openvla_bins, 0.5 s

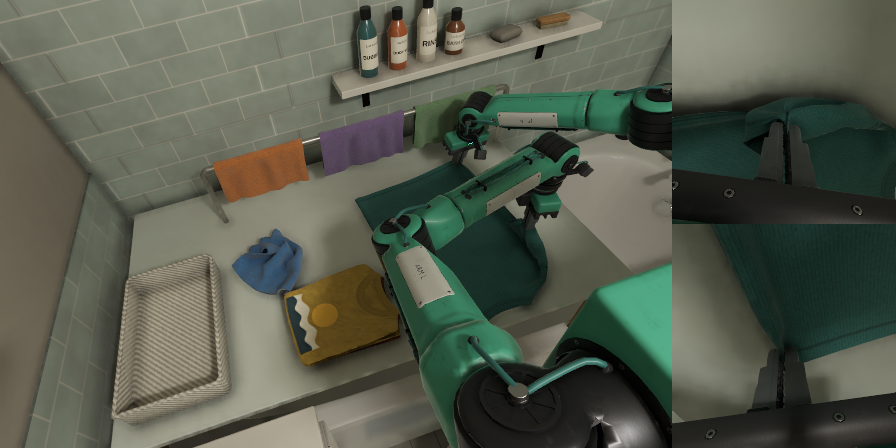R 363 -192 1154, 5 45 89, -95 30 -10, 3. L 466 -3 933, 13 67 73, 1 74 -67, 4. Base. Camera 820, -13 -66 -74

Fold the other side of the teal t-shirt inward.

121 122 119 128 128 128 6 126 110 99 136 169 173 1 128 128 128
